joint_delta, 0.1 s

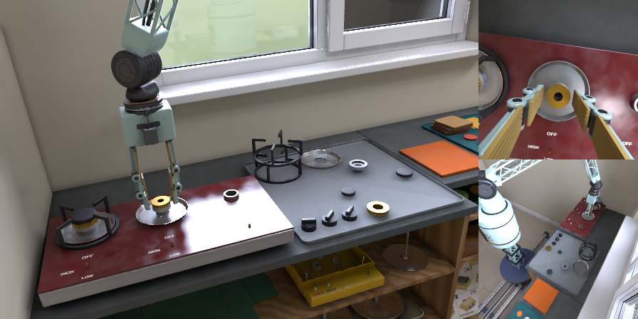R joints 40 64 89 0 27 50, 692 -553 874, 0 0 -100, -100 1 0, 60. Torso joints 333. Base. Camera 749 416 1409, -25 -87 -43, -95 31 -7

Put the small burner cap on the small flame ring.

R501484512500503499500 B500500500
